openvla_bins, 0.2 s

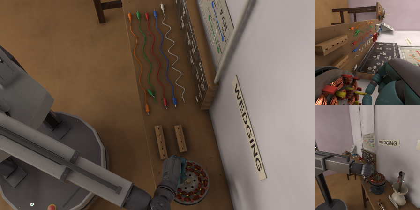R 97 216 1185, 70 -2 71, -30 -92 27, 0, tips 17 40 104, 20 53 103, 7 33 77, -8 29 69, -17 31 61. Base. Camera 1342, 0 -35 -94

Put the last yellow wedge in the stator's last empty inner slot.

129 129 131 128 128 128 0 128 128 128 128 128 128 128 128 128 128 128 128 128 128 128 128 128 128
